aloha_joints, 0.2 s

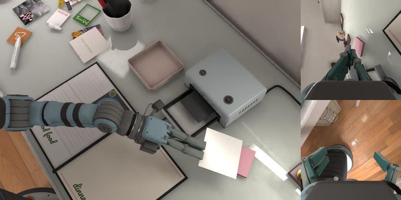R joints 32 0 77 0 -109 0, 454 -212 -20, 0 0 -100, 0 -100 0, 120. L joints 11 26 90 39 -31 -104, 572 324 85, 94 -12 -33, -32 5 -95, 0. Torso joints 264. Camera 543 89 848, -13 42 -90, 99 16 -7
[0.189, 0.451, 1.575, 0.689, -0.539, -1.823, 0.00, 0.561, 0.000, 1.342, 0.001, -1.905, 0.000, 1.00, 0.264]

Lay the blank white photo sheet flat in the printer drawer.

[0.047, 0.394, 1.869, 0.214, -0.654, -1.375, 0.00, 0.561, 0.000, 1.343, 0.000, -1.904, 0.000, 1.00, 0.264]
